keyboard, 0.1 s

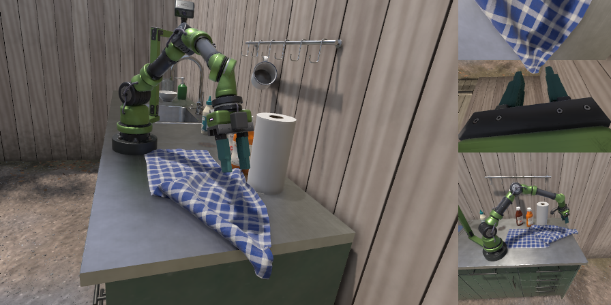R 40 231 590, 23 92 -32, 83 -2 56, 40. Camera 385, 3 32 95, 99 -11 0

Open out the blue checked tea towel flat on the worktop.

> a13 r11 w19 i3 e1 j2
